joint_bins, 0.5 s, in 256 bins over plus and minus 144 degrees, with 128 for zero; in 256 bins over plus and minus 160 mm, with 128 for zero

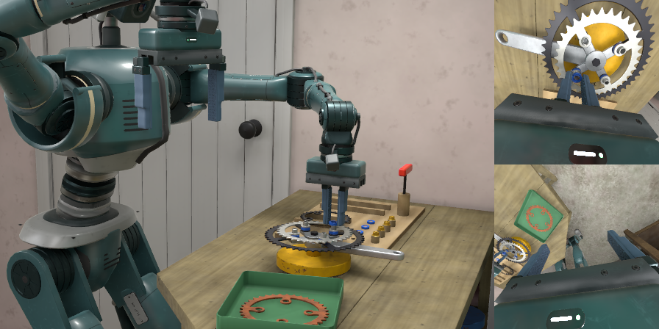R joints 146 57 -127 83 -64 106 -137, 436 -400 1205, 0 1 -100, -39 -92 0, 110. L joints 90 23 -95 83 91 -85 -30, 509 81 946, 0 0 -100, -100 0 0, 18. Torso joints 405. Base. Camera 945 -1261 1339, -42 89 -20, 90 43 1

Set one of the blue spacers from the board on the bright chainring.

128 128 128 128 128 128 128 255 127 128 128 128 127 129 128 31 128 128 128 128
